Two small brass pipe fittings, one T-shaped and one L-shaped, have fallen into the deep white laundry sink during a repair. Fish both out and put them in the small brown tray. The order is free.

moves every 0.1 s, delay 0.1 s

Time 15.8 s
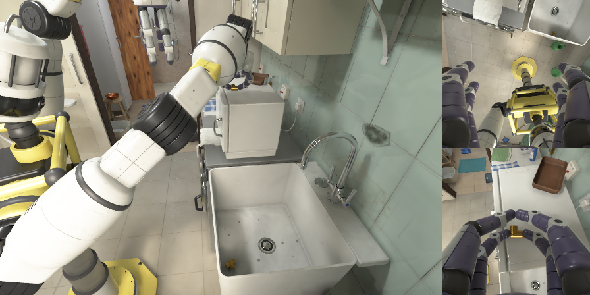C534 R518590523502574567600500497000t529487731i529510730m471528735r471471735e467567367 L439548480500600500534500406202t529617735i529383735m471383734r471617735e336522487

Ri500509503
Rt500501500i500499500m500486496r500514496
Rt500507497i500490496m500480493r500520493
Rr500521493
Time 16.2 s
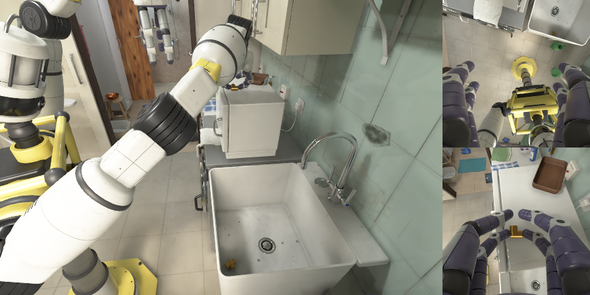C534 R518590523502574567600500497004t529484732i529514732m471528735r471471736e467567367 L439548480500600500534500406202t529617735i529383735m471383734r471617735e336522487

Rm500480493
Ri500498499m500481493r500520493
Rt500496502i500506503m500490497r500511497
Rt500493503i500510504m500493498r500507498
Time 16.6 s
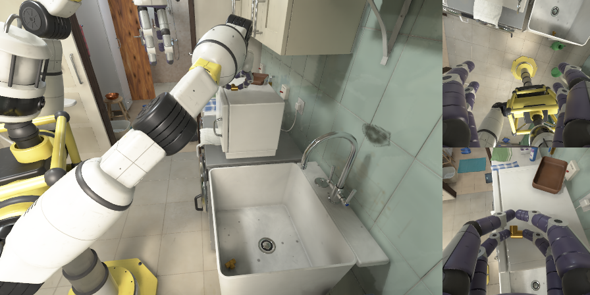C534 R518590523502574567600500497000t529487731i529510730m471528735r471471736e467567367 L439548480500600500534500406202t529617735i529383735m471383734r471617735e336522487

R500502500t500494502i500509503
R500505501t500501499i500499499m500487496r500514495
R500506501t500507497i500490496m500480494r500520493
R501506502t500508497i500489495m500480493r500521492
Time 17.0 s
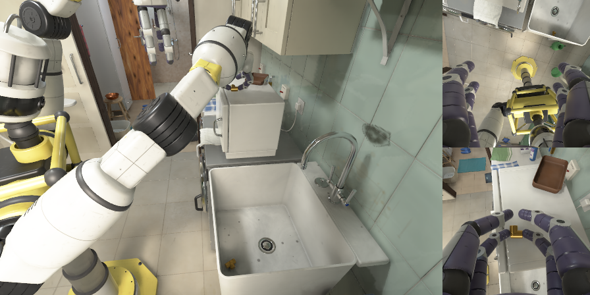C534 R518591523502574567600500497009t529482733i529516732m471528735r471471736e468568366 L439548479500600500534500406202t529617735i529383735m471383734r471617735e336522487

R501506501t500505498i500493497
R500506501t500502499
R500505501t500497502i500504502m500487496r500514496
R500505500t500493503i500509504m500493498r500508498
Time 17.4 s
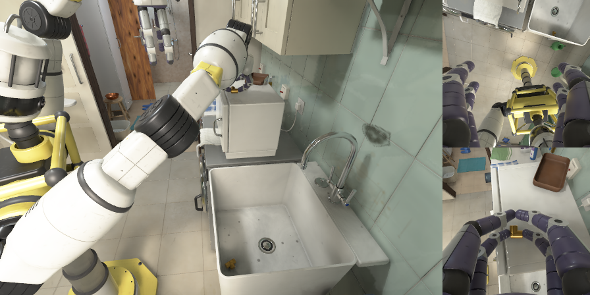C534 R518594524502574567600500497000t529487731i529510730m471528735r471471735e469569366 L439548479500600500534500406202t529617735i529383735m471383734r471617735e336522487

R500506500
R500506500t500499500i500501500m500488496r500513496
R500506500t500506497i500492496m500482493r500519493
R500505500t500508497i500489496m500480493r500521493
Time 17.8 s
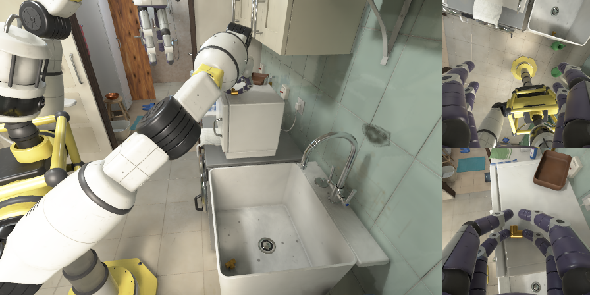C534 R518597524502574567600500497006t529483732i529514732m471528735r471471736e470569365 L439548480500600500534500406202t529617735i529383735m471383734r471617735e336522487

R500505500t500505498i500492497
R500500500i500497499
Rr500520493
hold
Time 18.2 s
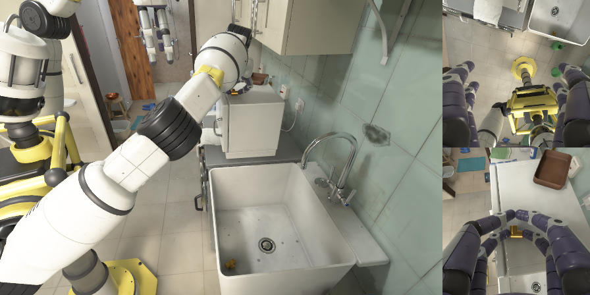C534 R519597523502574567600500497000t529487731i529510730m471528735r471471736e470570364 L439548479500600500534500406202t529617735i529383735m471383734r471617735e336522487

hold
hold
hold
Rt500497501i500504501m500487496r500514495
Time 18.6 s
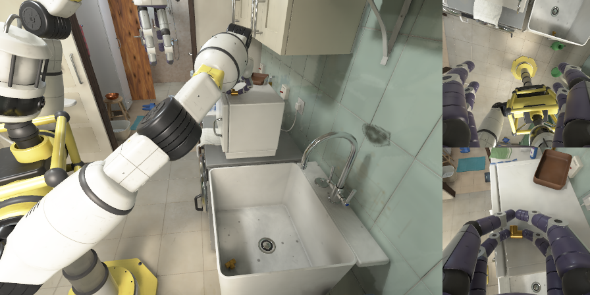C534 R518597523502574567600500497000t529487731i529510730m471528735r471471736e470570365 L439548479500600500534500406202t529617735i529383735m471383734r471617735e336522487

Rt500493502i500510503m500493498r500508497
Rt500494502i500509503
Rt500499500i500501501m500488496r500513496
Rt500506498i500491497m500482494r500519494
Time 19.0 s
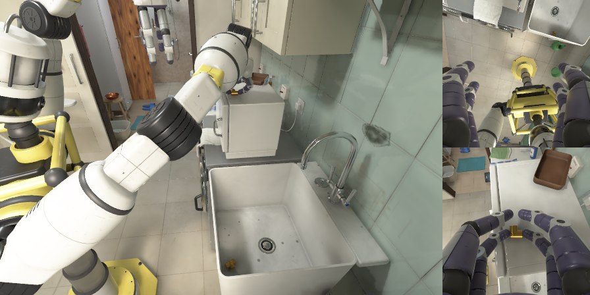C534 R518597523502574567600500497011t529481733i529518733m471528735r471471735e470570365 L439548479500600500534500406202t529617735i529383735m471383734r471617735e336522487

Rt500508497i500489496m500480493r500521493
hold
Rt500502499
Rt500497501i500504501m500487496r500513496
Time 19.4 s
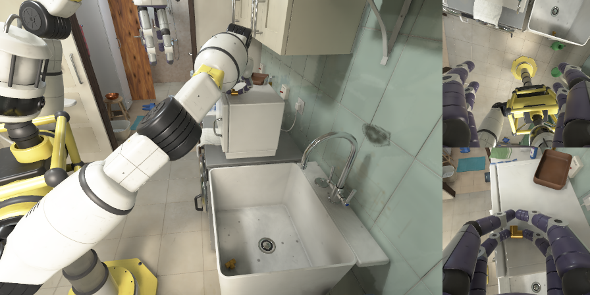C534 R518597523502574567600500497000t529487731i529510730m471528735r471472735e470570365 L439548479500600500534500406202t529617735i529383735m471383734r471617735e336522487

Rt500493503i500509503m500493498r500507498
Rm500492498r500508498
Rt500501500i500500501m500486495r500514495
Rt500507497i500490496m500480493r500521493
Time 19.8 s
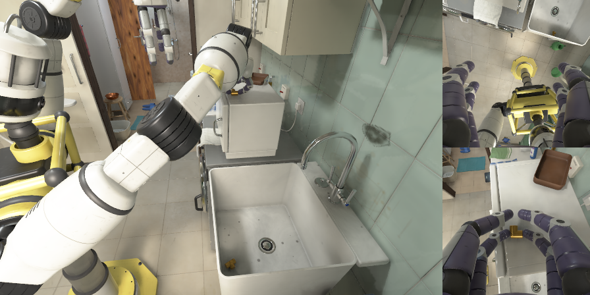C534 R518597523502574567600500497011t529481733i529517732m471528735r471471736e470570365 L439548479500600500534500406202t529617735i529383735m471383734r471617735e336522487

Ri500490496r500520493
Rt500498500i500501499m500487495r500513495
R500499500t500482503i500519504m500502498r500499498
R500498500t500476503i500531504m500513499r500488499
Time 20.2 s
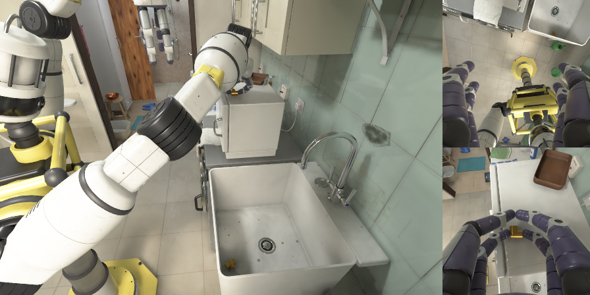C534 R518597523502574567600500497009t529481732i529515731m471528734r471471735e470570365 L439548479500600500534500406202t529617735i529383735m471383734r471617735e336522487

R500497500t500476503i500528504m500515500r500486500
R500495497499501501500t500486501m500514501r500486501
R500491492498503502500t500494500m500506500r500494500
R501488482497504504500m500501500
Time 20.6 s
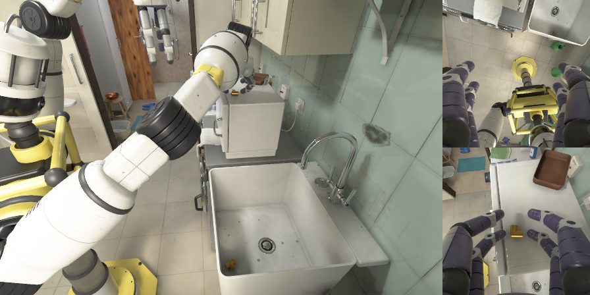C534 R519595523502575566600501496058t529458735i529542735m471543734r471457735e470569365 L439548480500600500534500406202t529617735i529383735m471383734r471617735e336522487

R502486472496505505500
R504489459494506506500e500486477
R505493450494507507500e502484468
R505498445494507507500e506487462
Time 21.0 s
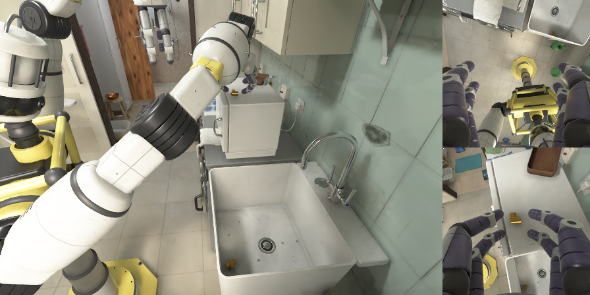C534 R520590507502579561599509485060t529457734i529543735m471543734r471457734e470563355 L439548480500600500534500406202t529617735i529383735m471383734r471617735e336522487

R505505444493507507500e506491461
R505513445493507508500e507493461
R504519448493507508500
R505527451493507507500
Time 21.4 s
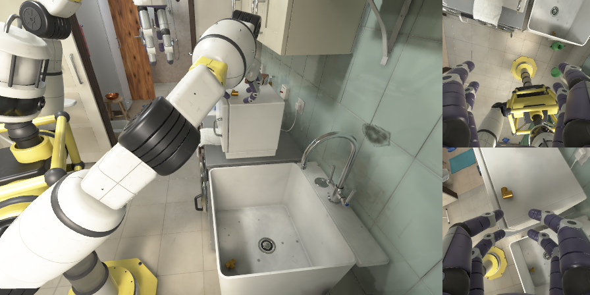C534 R521593487501583556596516475060t529457734i529543735m471543734r471457734e472560340 L439548480500600500534500406202t529617735i529383735m471383734r471617735e336522487

R505533454493508507500e508502465
R504538458493508507500e506503469
R503541461493507507500e506504473
R502543465493507506500e506506476
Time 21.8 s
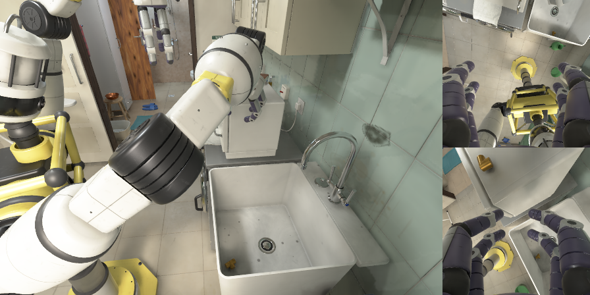C534 R522607468500587550590521462060t529457734i529543735m471543734r471457734e475560323 L439548479500600500534500406202t529617735i529383735m471383734r471617735e336522487

R503545466493507506500e506507477
R502546467494507505500e505507479
R502545468494508505500e506508479
R501546469494508505500e512518479
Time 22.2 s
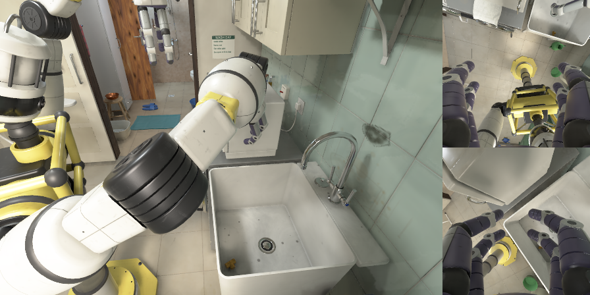C534 R523629452499591542582525449060t529457734i529543735m471543734r471457734e477564309 L439548479500600500534500406202t529617735i529383735m471383734r471617735e336522487

R501546471494507504500e512519481
R501549470494508504500
R501546472494508504500
R501546472494508504500e504509488
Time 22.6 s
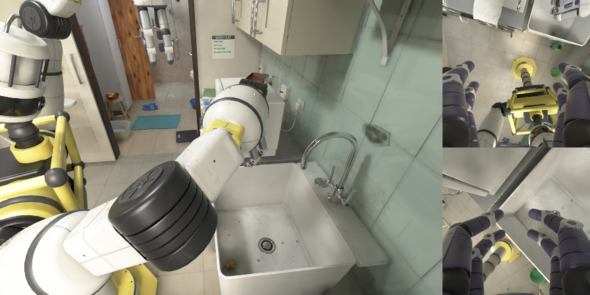C534 R524649440499593536574525438060t529457734i529543735m471543734r471457734e481570300 L439548480500600500534500406202t529617735i529383735m471383734r471617735e336522487

R502547472494508504500
R502549471494508504500e510520486
R503548472494508504500e512524486
R503548473494508504500e509519490
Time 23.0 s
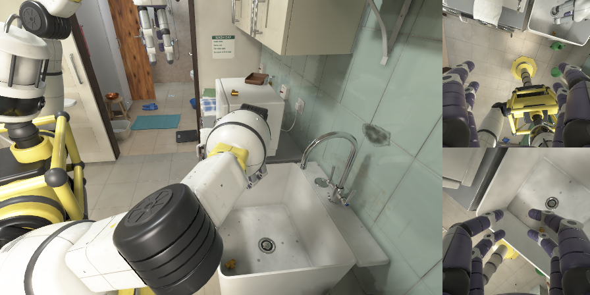C534 R525669428498596529565523427060t529457734i529543735m471543734r471457734e485578294 L439548479500600500534500406202t529617735i529383735m471383734r471617735e336522487

R503548474494508503500e509520490
R502548473494509503500e510525488
R502549472494509503500
R501548473495508502500e508524488
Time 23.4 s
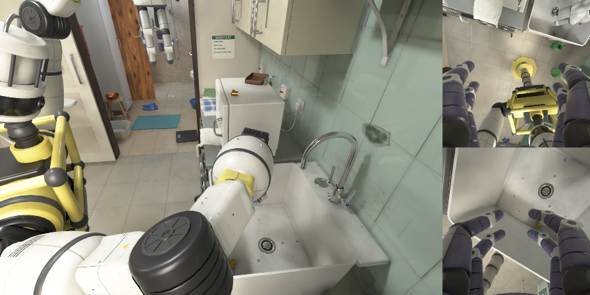C534 R525686418496597522555521419060t529457734i529543735m471543734r471457734e487584290 L439548480500600500534500406202t529617735i529383735m471383734r471617735e336522487

R500547474495508501500e509527487
R499547473495508501500e507523489
R498549472494508500500e504517490
R495548472495507499500e505524488
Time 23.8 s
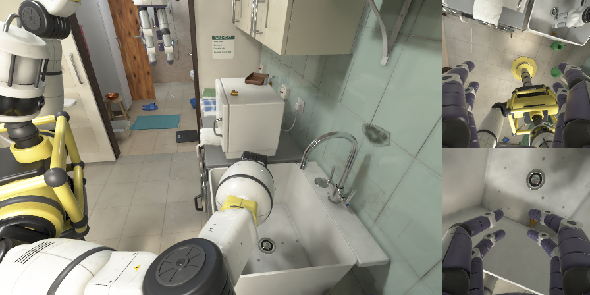C534 R525706406497599516544516412060t529457734i529543735m471543734r471457734e491595285 L439548479500600500534500406202t529617735i529383735m471383734r471617735e336522487

R493548472495507499500e505526487
R493548474495507498500e504521491
R493549476495506498500e505526491
R492550479495506497500e506528494
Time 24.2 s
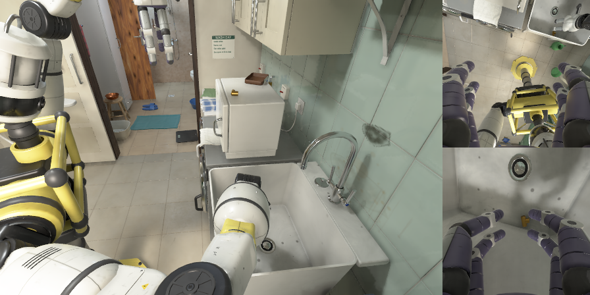C534 R523729394500600508534507406060t529457734i529543735m471543734r471457734e493607280 L439548480500600500534500406202t529617735i529383735m471383734r471617735e337522487

R493550481496505497500e506529496
R495543488497504497500e506530499
R497535494498503498500
R498526497498502498500
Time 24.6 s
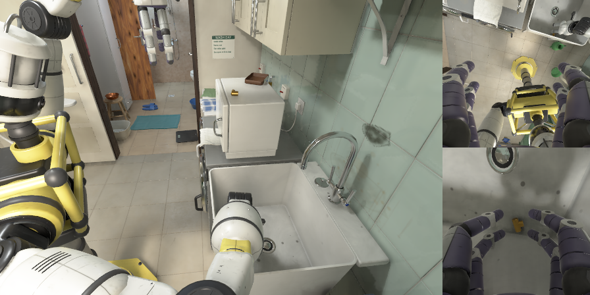C534 R521746388504600503529502404060t529457734i529543735m471543734r471457734e495616278 L439548479500600500534500406202t529617735i529383735m471383734r471617735e336522487

R500517499
R500508500
hold
hold
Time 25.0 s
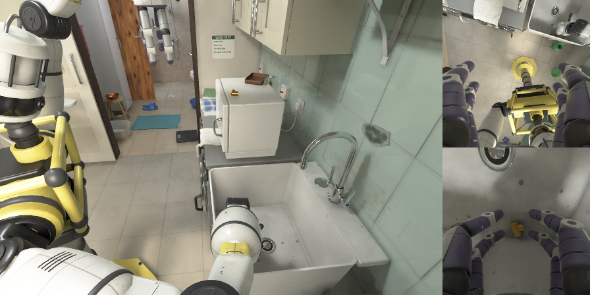C534 R521752387505600501528500404060t529457734i529543735m471543734r471457734e496620280 L439548479500600500534500406202t529617735i529383735m471383734r471617735e336522487

hold
R500508499t500503500i500497500m500497500r500503500
R500516498i500495499m500496499r500504499
R499520498i500498500m500498500r500503500
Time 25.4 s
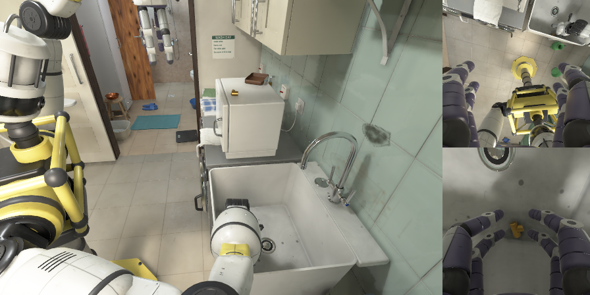C534 R521754387505600501528500404057t529459734i529541735m471541734r471458734e496621280 L439548480500600500534500406202t529617735i529383735m471383734r471617735e336522487

R500518499t500503499i500494498m500495499r500506499e502514501
R500513500t500499500i500500501m500501500r500499500e501517496
R500508500t500500501m500500501r500499501e500513495
R500503500t500499501i500503501m500502501r500498501e500507498
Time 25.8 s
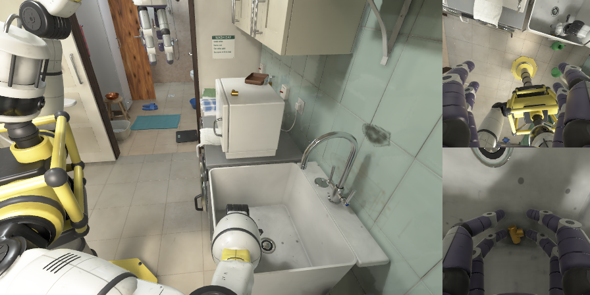C534 R521761387505600501528500404053t529460734i529539735m471539734r471461734e497628280 L439548479500600500534500406202t529617735i529383735m471383734r471617735e336522487

Ri500501500
hold
hold
hold
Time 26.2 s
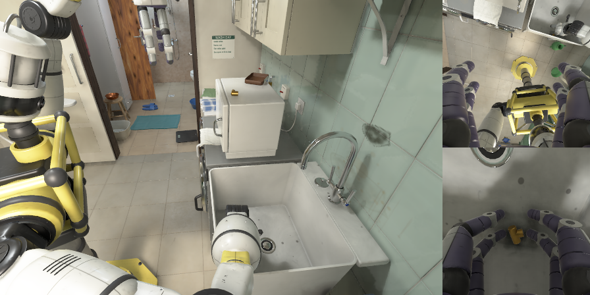C534 R521761387505600501528500404054t529460735i529540735m471540734r471460735e497628280 L439548479500600500534500406202t529617735i529383735m471383734r471617735e336522487

hold
R500500500t500512500i500488500m500488500r500512500
R500501500
Rt500513500i500487500m500488500r500512500
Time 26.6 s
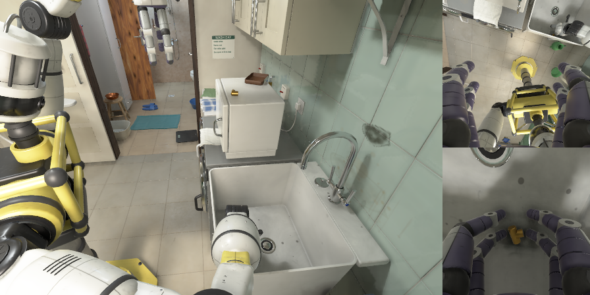C534 R521762387505600502528500404037t529469735i529532735m471532735r471468735e497628280 L439548479500600500534500406202t529617735i529383735m471383734r471617735e336522487

R500501499t500511500i500488500m500493500r500507500
Rt500501499i500497498m500496498r500504498
Rt500502498i500495497m500490496r500510496
R500501500t500504496i500492495m500485494r500516494
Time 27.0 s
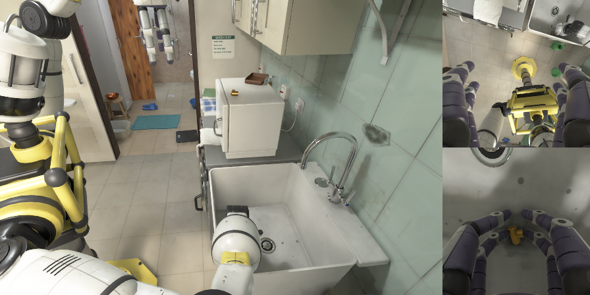C534 R521762387505600502528500404021t529476734i529523734m471530735r471469735e497628280 L439548480500600500534500406202t529617735i529383735m471383734r471617735e336522487

Ri500491496m500484494r500517494
hold
Rm500485495
hold
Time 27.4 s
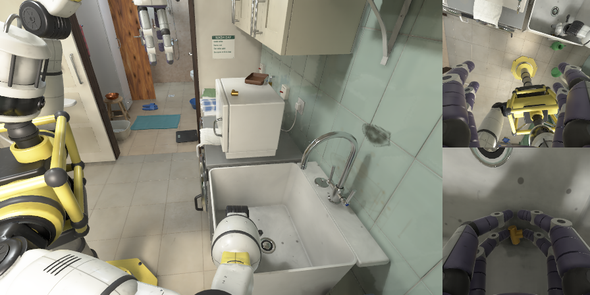C534 R521762386505600502528500404008t529481731i529515729m471529734r471470734e497628280 L439548479500600500534500406202t529617735i529383735m471383734r471617735e336522487

R500498500
R500493500500499500500
R500486501
R502476503501499501500
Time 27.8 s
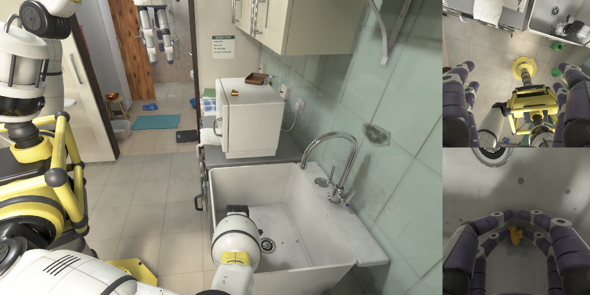C534 R521760386505600502528500404007t529482731i529514729m471529734r471470734e497628279 L439548480500600500534500406202t529617735i529383735m471383734r471617735e336522487

R504467506502499501500
R507457511502498501500e497483497
R509451517502497501500e498480502
R512447523503497501500e499478508
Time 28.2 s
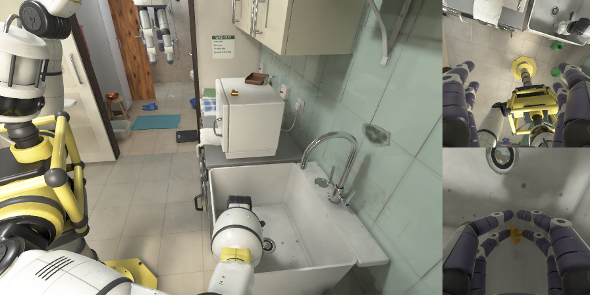C534 R522745390505600505531503405007t529482731i529514729m471529734r471470734e496624277 L439548479500600500534500406202t529617735i529383735m471383734r471617735e336522487

R512448525503497501500
R512449527503497501500
R511451528503496500500
R510450529503496499500e500480515
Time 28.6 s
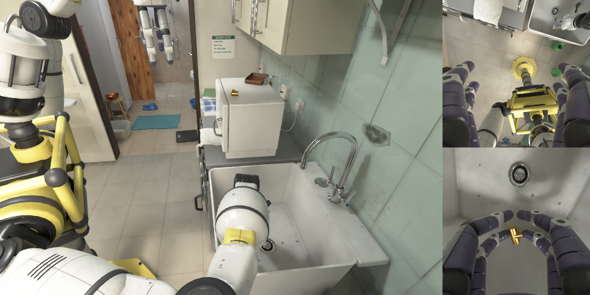C534 R527724400503599510535508407007t529482731i529514729m471529734r471470734e495616280 L439548479500600500534500406202t529617735i529383735m471383734r471617735e337522487

R507450529503496498500e500480517
R505449529504495497500e499481514
R503450528504495496500e498481513
R502450527504495496500e497479513
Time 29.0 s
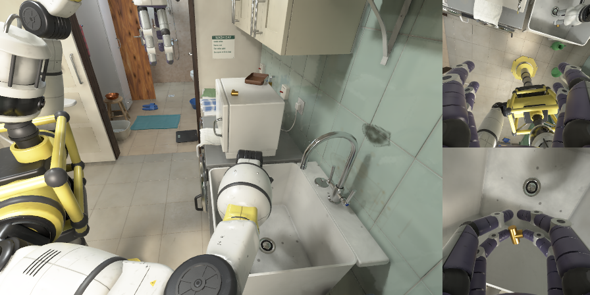C534 R530700414506599516542512410007t529482731i529514729m471529734r471470734e495606287 L439548480500600500534500406202t529617735i529383735m471383734r471617735e336522487

R500449529503495496500
R501448529503495495500
R500450528503495495500
R501451527504495496500e496480515
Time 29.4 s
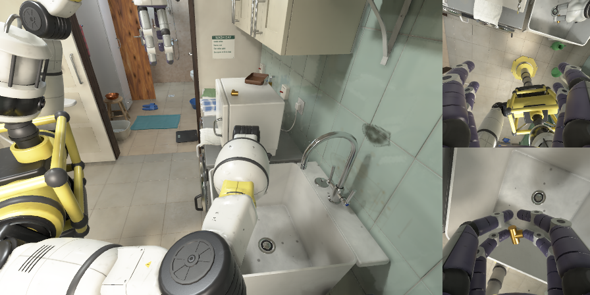C534 R531682424510597520549512414007t529482731i529514729m471529734r471470734e494600292 L439548480500600500534500406202t529617735i529383735m471383734r471617735e337522487

R500451529504495496500e495479517
R501449530504495495500e495479519
R501450530503495495500e495481521
R503451529503495496500e494481521
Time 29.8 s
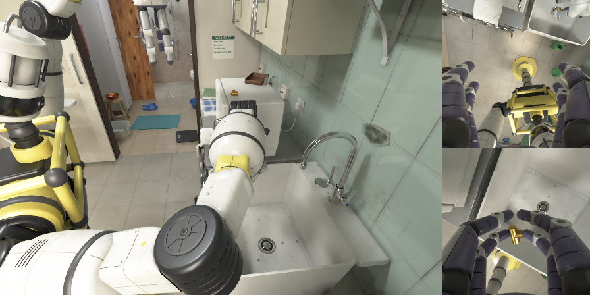C534 R531658438515595526557513419007t529482731i529514729m471529734r471470734e492590302 L439548480500600500534500406202t529617735i529383735m471383734r471617735e336522487

R503451530504495496500
R503451529504496495500
R502450529504496495500
R502450529504496494500e491480524
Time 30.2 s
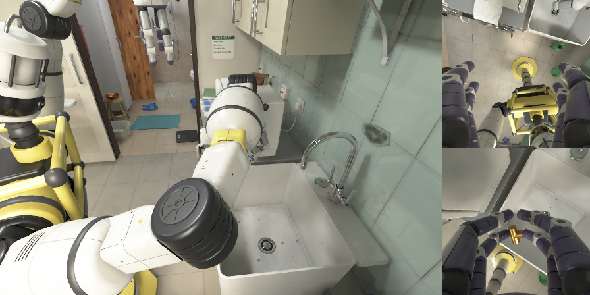C534 R533640449517594531562514423007t529482731i529514729m471529734r471470734e490585309 L439548479500600500534500406202t529617735i529383735m471383734r471617735e337522487

R502451529503495494500e489479524
R502451529503495494500e489481525
R502451530504496494500e489482526
R502451531504496494500e488483527
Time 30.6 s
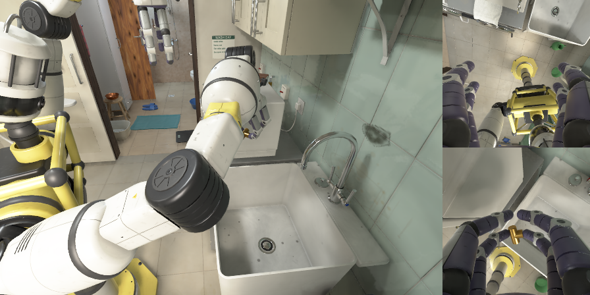C534 R534619461521591536569512428007t529482731i529514729m471529734r471470734e486577321 L439548480500600500534500406202t529617735i529383735m471383734r471617735e337522487

R501453533504496493500e487484530
R501455537504496493500e485485534
R501461540503496493500e483486537
R502464544503496492500
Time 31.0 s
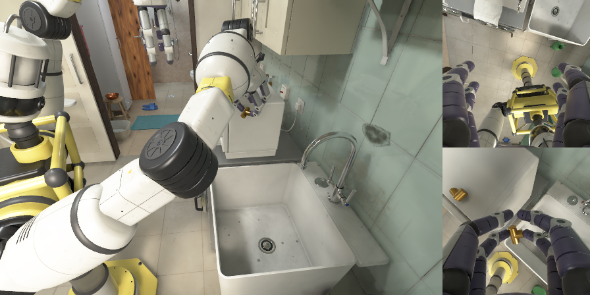C534 R534600476524588541574510434007t529482731i529514729m471529734r471470734e481571335 L439548479500600500534500406202t529617735i529383735m471383734r471617735e337522487

R502469548503496492500
R502475551503496492500
R503482551503496492500
R502490546503496492500
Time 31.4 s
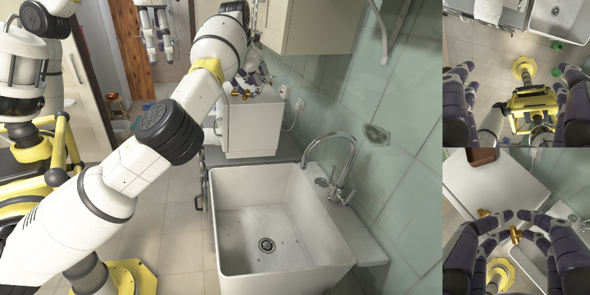C534 R535587498527585545580506441007t529482731i529514729m471529734r471470734e470568363 L439548480500600500534500406202t529617735i529383735m471383734r471617735e337522487

R502496538503497492500e486501528
R503503525502498493500
R503507514502499495500
R503506506
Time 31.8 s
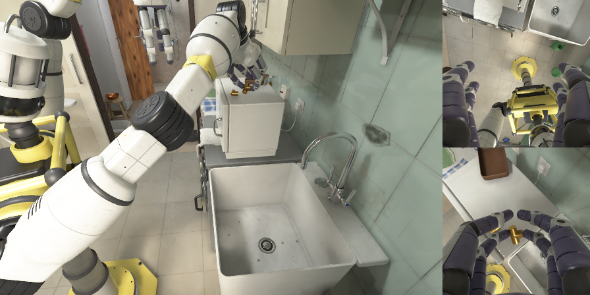C534 R536586509531582547583501444007t529482731i529514729m471529734r471470734e465569373 L439548480500600500534500406202t529617735i529383735m471383734r471617735e337522487

hold
R500500500501500499500
hold
hold
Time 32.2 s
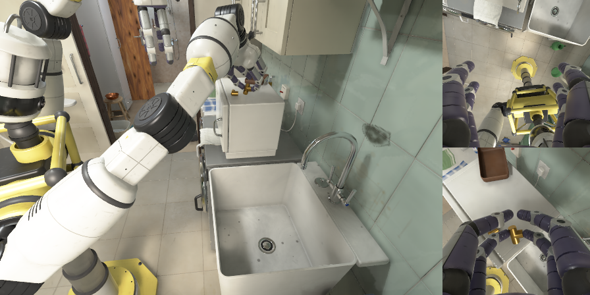C534 R536587510533581549583500444007t529482731i529514729m471529734r471470734e466569371 L439548479500600500534500406202t529617735i529383735m471383734r471617735e336522487

hold
hold
R501500499
hold
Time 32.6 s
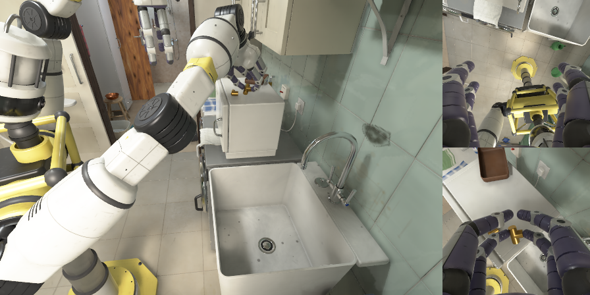C534 R536587510533581549583500444007t529482731i529514729m471529734r471470734e467569371 L439548480500600500534500406202t529617735i529383735m471383734r471617735e336522487

hold
hold
hold
hold
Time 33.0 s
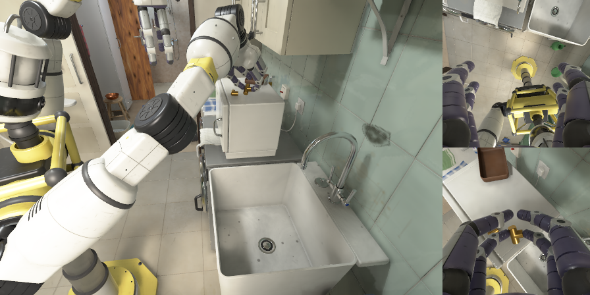C534 R536588510533581549583500444007t529482731i529514729m471529734r471470734e467570371 L439548480500600500534500406202t529617735i529383735m471383734r471617735e336522487

hold
hold
hold
hold
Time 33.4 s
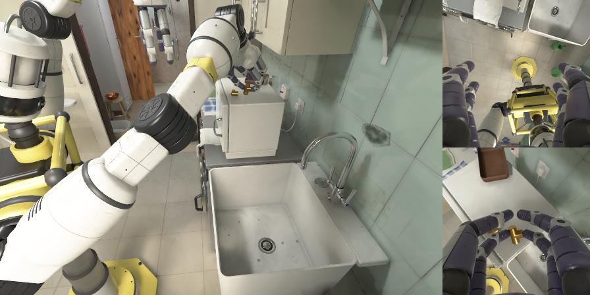C534 R536588510533581549583500444007t529482731i529514729m471529734r471470734e467570371 L439548480500600500534500406202t529617735i529383735m471383734r471617735e336522487

hold
hold
hold
hold
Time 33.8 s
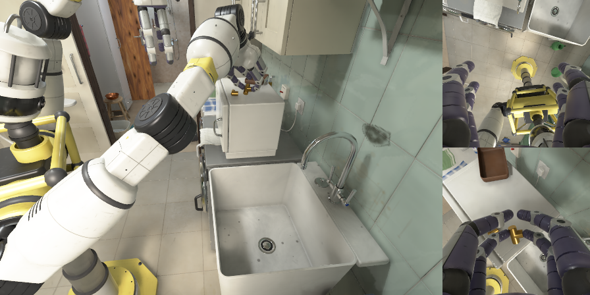C534 R536588510533581549583500444007t529482731i529514729m471529734r471470734e467570371 L439548479500600500534500406202t529617735i529383735m471383734r471617735e336522487

hold
hold
hold
hold
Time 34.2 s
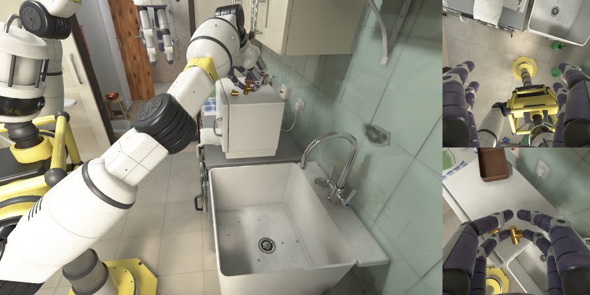C534 R536588510533581549583500444007t529482731i529514729m471529734r471470734e467570371 L439548479500600500534500406202t529617735i529383735m471383734r471617735e336522487

hold
hold
hold
hold
